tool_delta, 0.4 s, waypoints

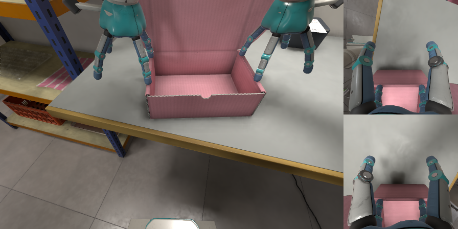R 240 210 340, 17 99 1, -66 12 -74, 126, tips 0 -73 123, 73 0 123, 0 74 123, -73 0 123. L -105 211 326, -15 99 -1, -72 -11 69, 126, tips 0 73 123, 73 0 123, 0 -74 123, -74 0 123. Base. Head 1 51. Camera 1089, 0 78 63, 100 0 0

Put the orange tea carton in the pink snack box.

R502497487502504500500t500500500i501500499m500498501r500500500 L502502486497504500500t500499500i500500500m500502501r501500501 B499500500
